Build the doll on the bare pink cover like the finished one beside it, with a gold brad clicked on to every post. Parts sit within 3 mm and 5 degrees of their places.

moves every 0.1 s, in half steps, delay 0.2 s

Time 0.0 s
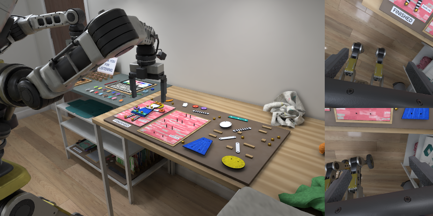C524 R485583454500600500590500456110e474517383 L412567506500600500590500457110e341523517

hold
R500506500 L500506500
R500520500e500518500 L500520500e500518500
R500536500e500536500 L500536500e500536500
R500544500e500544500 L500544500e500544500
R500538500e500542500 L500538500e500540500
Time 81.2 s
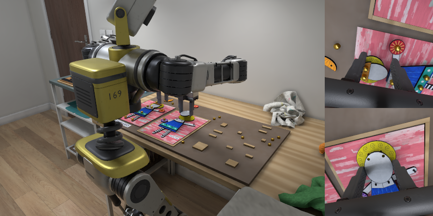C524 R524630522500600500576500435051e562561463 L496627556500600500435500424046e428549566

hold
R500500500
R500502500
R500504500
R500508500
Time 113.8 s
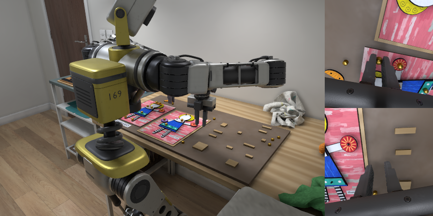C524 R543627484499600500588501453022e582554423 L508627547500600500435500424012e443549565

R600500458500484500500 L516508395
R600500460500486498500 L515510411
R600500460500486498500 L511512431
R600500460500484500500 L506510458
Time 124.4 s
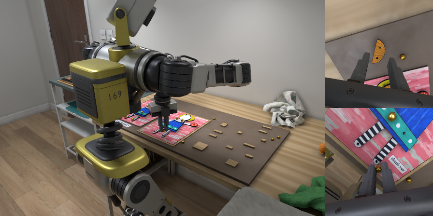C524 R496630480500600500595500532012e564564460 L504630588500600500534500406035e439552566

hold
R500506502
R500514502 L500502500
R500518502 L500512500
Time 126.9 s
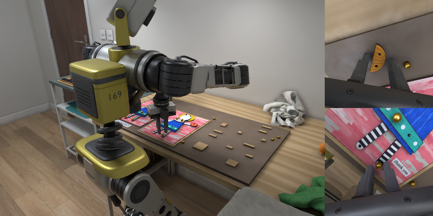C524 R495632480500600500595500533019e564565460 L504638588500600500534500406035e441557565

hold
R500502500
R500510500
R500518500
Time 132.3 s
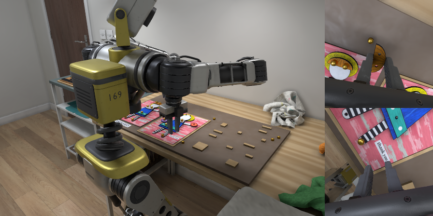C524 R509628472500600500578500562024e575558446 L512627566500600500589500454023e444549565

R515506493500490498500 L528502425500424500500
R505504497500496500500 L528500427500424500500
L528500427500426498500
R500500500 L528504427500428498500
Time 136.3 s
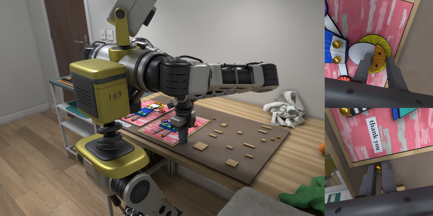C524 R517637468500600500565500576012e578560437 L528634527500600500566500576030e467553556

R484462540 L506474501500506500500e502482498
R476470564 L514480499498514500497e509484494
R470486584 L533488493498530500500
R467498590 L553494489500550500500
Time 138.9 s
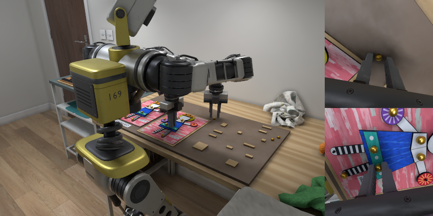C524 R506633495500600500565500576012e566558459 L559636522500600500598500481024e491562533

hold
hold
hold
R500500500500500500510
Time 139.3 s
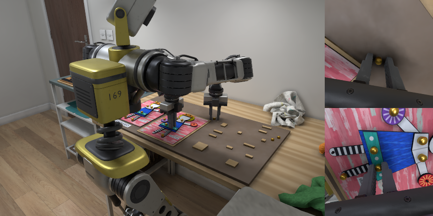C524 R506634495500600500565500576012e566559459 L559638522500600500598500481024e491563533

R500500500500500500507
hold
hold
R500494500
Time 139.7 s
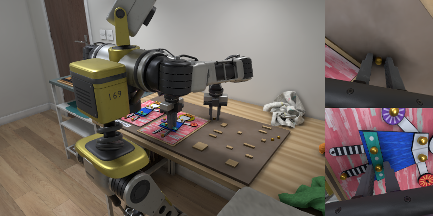C524 R506634495500600500565500576019e566559459 L559638522500600500598500481024e491563533

R502480500
R502478500500502500497
R500488500
R500498500500500500500
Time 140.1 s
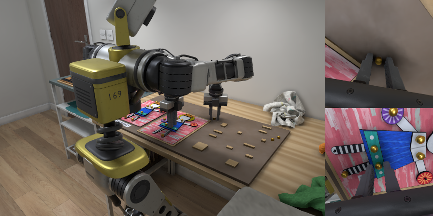C524 R507631495500600500565500576016e566558459 L559638522500600500598500481024e491563533

hold
R500500500500500500484
hold
hold
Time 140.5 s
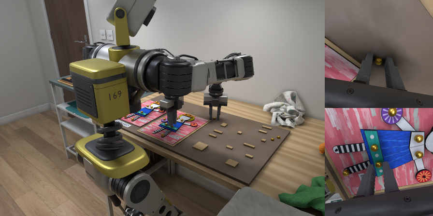C524 R506630495500600500565500576002e566557459 L559638522500600500598500481024e491563533

hold
R500506502
R500516502
R500522500
R500526500
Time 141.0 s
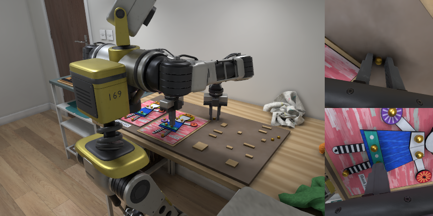C524 R506631495500600500566500575000e566557459 L559638522500600500598500481024e491563533

R500530498
hold
R500522500
R500512500
R500504500
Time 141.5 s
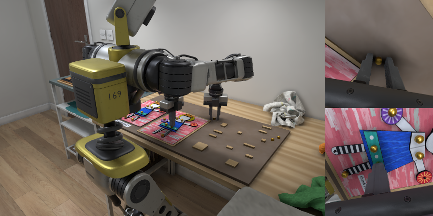C524 R506631495500600501566499576000e566558459 L559638522500600501598500481024e491563533

R500498500
R500496500500500500519
R500496500
hold
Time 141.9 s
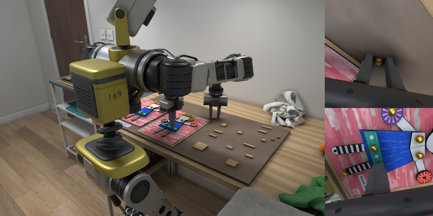C524 R506631495500600500566500575000e566558459 L559638522500600500598500481024e491563533

hold
hold
hold
hold
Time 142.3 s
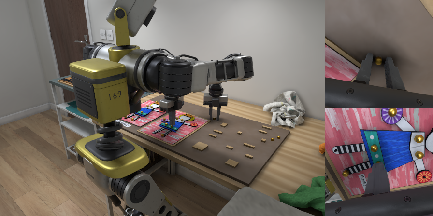C524 R506631495500600500566500575000e566558459 L559638522500600500598500481024e491563533

hold
R500506500
R500516500
R500518500
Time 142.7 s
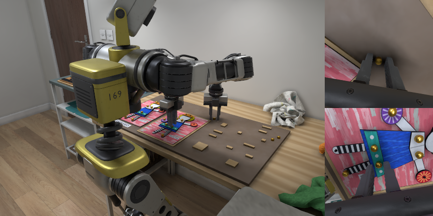C524 R506631495500600500566500575019e566558459 L559638522500600500598500481024e491563533

R500512500
hold
hold
R500500500500500500481
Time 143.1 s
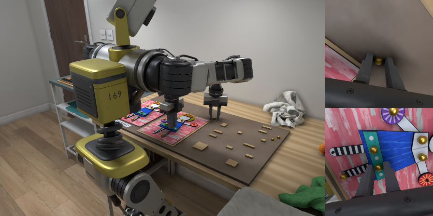C524 R506634495500600500566500575019e566559459 L559638522500600500598500481024e491563533

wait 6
R500498500
R500496500
hold
hold
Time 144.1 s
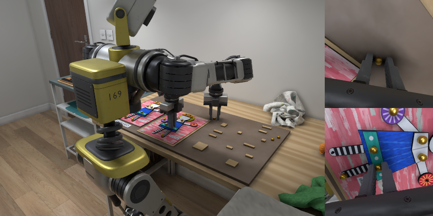C524 R506634495500600500566500575012e566559459 L559638522500600500598500481024e491563533

hold
R500500502
R500502502
hold
R500500500500500500510 L500502500500500500476
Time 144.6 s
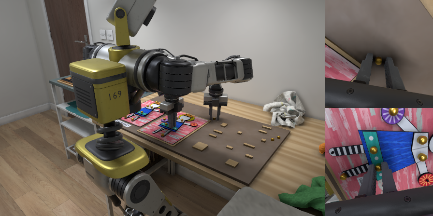C524 R506634495500600500566500575012e566559459 L559638522500600500598500481024e491563533

R500500500500500500507
hold
hold
hold
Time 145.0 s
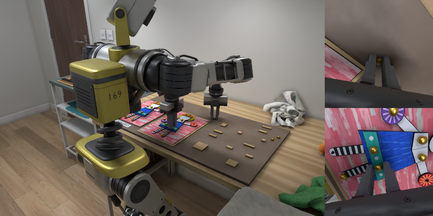C524 R506634495500600500566500575019e566559459 L559638522500600500598500481012e491563533

R500494500
R500486500
R500480500
R502476498
R507478493
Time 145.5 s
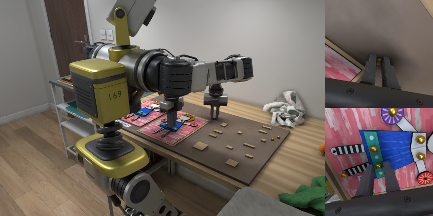C524 R506632495500600500566500575019e566559459 L559638522500600500598500481012e491563533

R517484482e515480483
R536490456500502500500 L500490500
R560496431500506500500 L498476500
R579500417500506500500 L496460501500502500500e493466516
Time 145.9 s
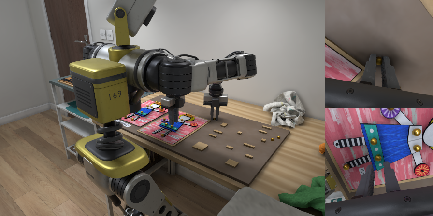C524 R509627492500600500566500575019e568555457 L559638522500600500598500481012e491563533

R589500415500506500503 L488456500500506500500
R594500420500508500500 L468460504500516500500
R598500427500508500500 L450470504498524500500
R602500437498506500500 L434482507498532500500
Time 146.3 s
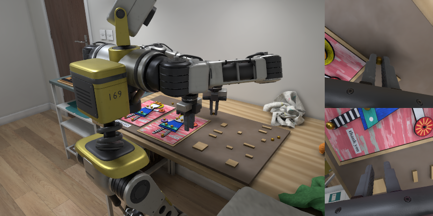C524 R526627475500600501569500572022e579553435 L557630522500600500598500478012e490557536

R604500449498506498500 L428490508500538502500
R606500458498508498500e488486398 L424500509500538502500
R608500468500508500500e484488420 L426508509500536500500
R610500480500508500503 L438512506500532500500
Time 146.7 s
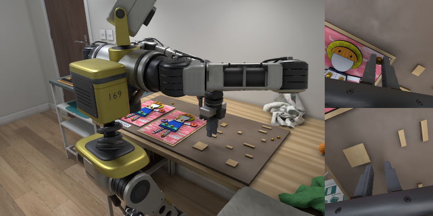C524 R551627462500600500573500568022e582549400 L541627524500600500587500451012e477552550

R612500488500508498500 L452512504500526502500
R614500498500506498500 L470512502498516502500
R614500508500506498500 L486508501
R616502520500508500500 L494504501500502500500
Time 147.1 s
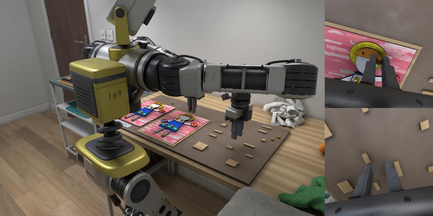C524 R572627459500600500577500564025e580549391 L531629524500600500577500436012e470551555

R618502527500508500500e511494545
R620504537500506498500
R617506546500506498500
R599510546500506500500
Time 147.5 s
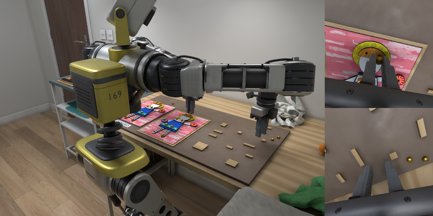C524 R597627463499600500580500560025e581549396 L530630525500600500576500435012e468552556

R577512540500504498500
R548510525500504498500
R525508513
hold
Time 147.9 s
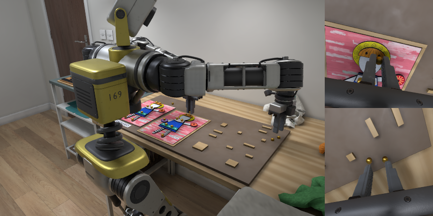C524 R617629472499600500582501557025e583551412 L530630525500600500576500435012e468552556

hold
hold
hold
L500502500
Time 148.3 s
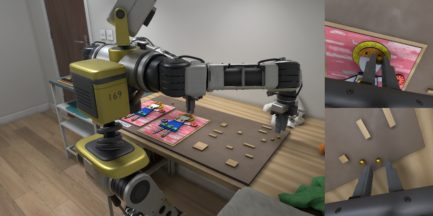C524 R619630473500600500583500556025e583553415 L530630525500600500576500435012e468552556

R500502500 L500506500
R500512500 L500510500
R498524500 L500512500
R498532500 L500512502
R500534500 L500510502
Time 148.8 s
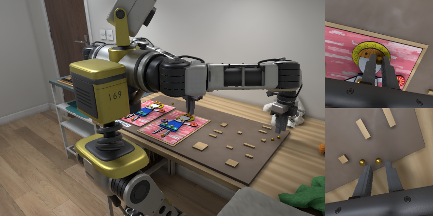C524 R619631473500600500583500556025e583553415 L530631525500600500576500435012e468553555

R500530500 L500506500
R500520500 L502504498e505494497
R500510502 L500504500
hold
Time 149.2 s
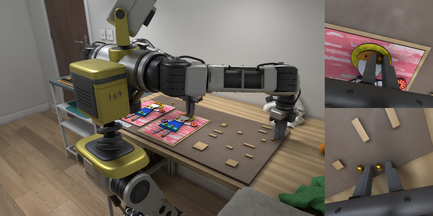C524 R618638473500600500583500556025e582557417 L530633525500600500576500435012e469554555

hold
R500504500
L500500500500500500510
L500500500500500500507
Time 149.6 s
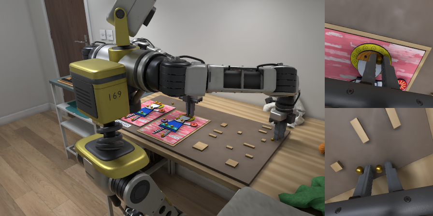C524 R618639473500600500583500556025e582557417 L530634525500600500576500435012e469553555

hold
hold
L502498500
L502486500
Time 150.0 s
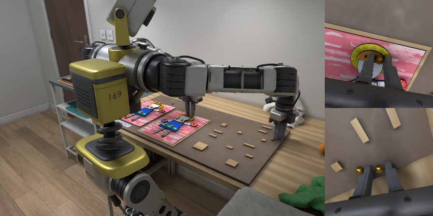C524 R618639473500600500583500556025e582557417 L530634525500600500576500435019e469553555

L502476500
L500482502
hold
L500500500
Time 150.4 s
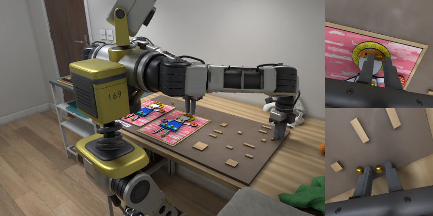C524 R618639473500600500583500556025e582557417 L530630525500600500576500435019e469552555

L502500500500500500497
hold
L500502500500500500484
L500502500
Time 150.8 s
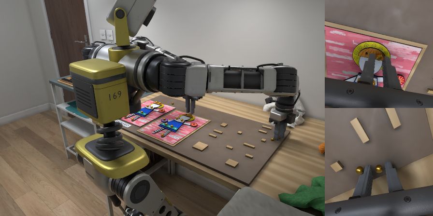C524 R618639473500600500583500556025e582557417 L530630525501600500576500435016e469551555

L500504500
L500510500
L500518500
L502522500
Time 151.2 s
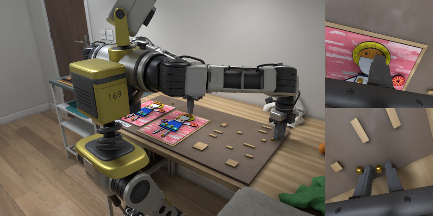C524 R618639473500600500583500556025e582557417 L530630525501600500576500435000e469552555

L500528500
hold
hold
L500516500
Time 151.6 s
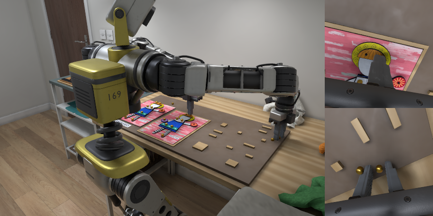C524 R618639473500600500583500556025e582557417 L530631525501600500576500435000e469553555

L500506500
L500500500
L500494500500500500519
L502494500
hold
